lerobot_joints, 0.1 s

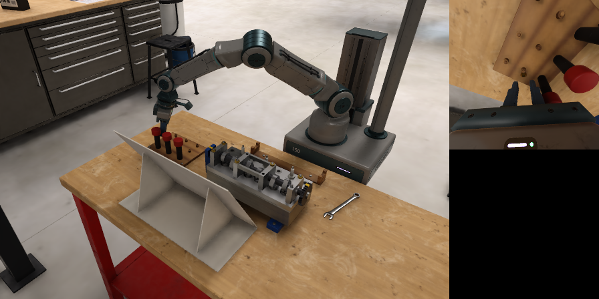R joints 32 51 -32 78 34 48 -20, 469 -516 59, 12 -16 -98, 80 60 0, 24. Torso joints 503. Base. Camera 1190 402 783, -63 -52 -58, -64 77 0
{"j1.pos": 32.5, "j2.pos": 51.0, "j3.pos": -32.4, "j4.pos": 78.0, "j5.pos": 33.7, "j6.pos": 48.0, "j7.pos": -19.9, "grip.pos": 21, "t1.pos": 503.2, "forward.pos": 0.0, "left.pos": 0.0, "turn_left.pos": 0.0}

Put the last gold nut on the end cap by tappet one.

{"j1.pos": 32.6, "j2.pos": 51.4, "j3.pos": -32.2, "j4.pos": 78.0, "j5.pos": 33.8, "j6.pos": 47.6, "j7.pos": -20.0, "grip.pos": 21, "t1.pos": 503.1, "forward.pos": 0.0, "left.pos": 0.0, "turn_left.pos": 0.0}
